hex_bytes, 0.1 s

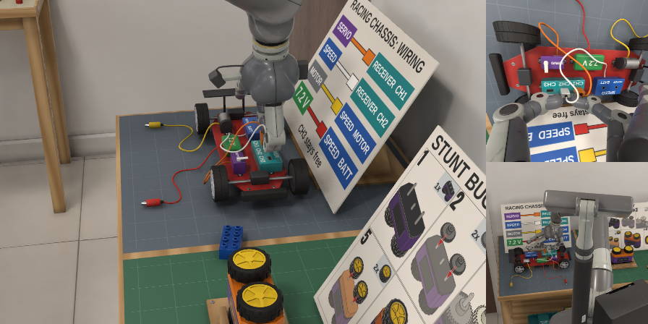R 43 573 1114, 0 98 20, -16 -19 97, 13, tips 0 -19 158, 30 124 157, 0 17 160, -30 124 157. Camera 1456, 0 49 87, 100 0 0

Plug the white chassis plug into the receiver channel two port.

80B821771800800800E048007CD807800800800800837803800800800
